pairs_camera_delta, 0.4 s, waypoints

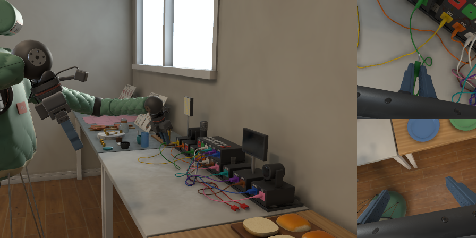R -253 48 857, 38 88 30, 36 16 -92, 110. L -60 111 1756, 27 86 44, 70 14 -70, 10. Base. Camera 549, 2 -99 -17

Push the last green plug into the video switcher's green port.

R: position x=+0 y=+0 z=+0 | L: position x=+96 y=-6 z=+7 rotation rx=-0.6 ry=+20.3 rz=+3.0 grip=-10
